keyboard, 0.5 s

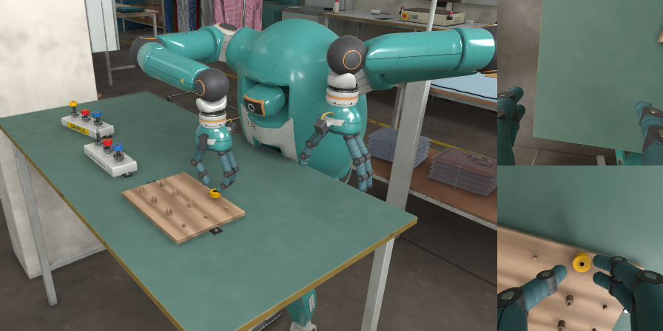R -72 480 911, 1 100 0, 86 0 -51, 30, tips 0 -24 145, 12 23 146, -12 23 147. L 182 391 801, 0 100 0, -74 0 67, 126, tips 0 75 145, 12 -74 147, -12 -74 147. Camera 531, 1 43 90, 100 -2 0

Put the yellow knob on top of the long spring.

R> d1 f19 w1 x1
